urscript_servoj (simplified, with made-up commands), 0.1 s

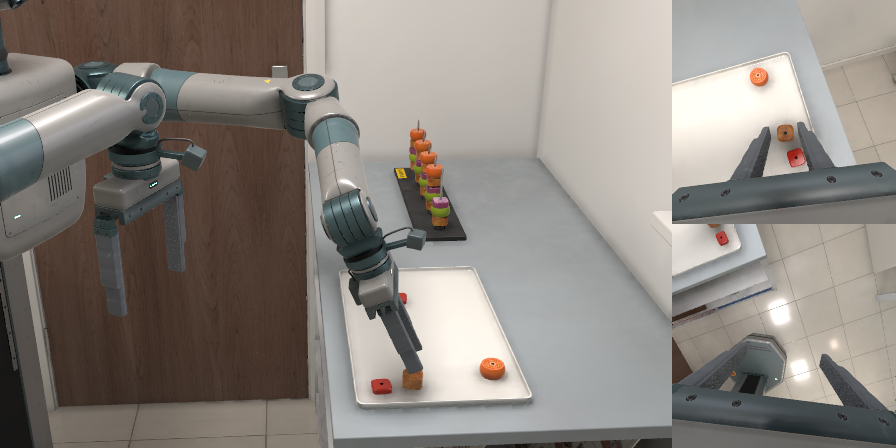R joints 107 44 -87 121 -71 96 -101, 486 -193 1075, 0 0 -100, 0 -100 0, 128. L joints 93 13 -106 74 -108 74 87, 789 71 883, 38 14 -92, 35 -94 0, 47. Torso joints 673. Base. Camera 1161 -1058 1644, -37 83 -41, 91 41 0
right: servoj([1.8715, 0.7652, -1.5110, 2.1191, -1.2474, 1.6838, -1.7625])
right: rq_move(0)
left: servoj([1.6182, 0.2234, -1.8435, 1.2938, -1.8834, 1.2878, 1.5186])
left: rq_move(161)
set_torso([0.673])
set_base([0.000, 0.000, 0.0000])

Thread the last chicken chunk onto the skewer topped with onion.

left: servoj([1.6135, 0.2190, -1.8430, 1.2876, -1.8882, 1.2794, 1.5133])
set_base([0.000, 0.000, 0.0001])
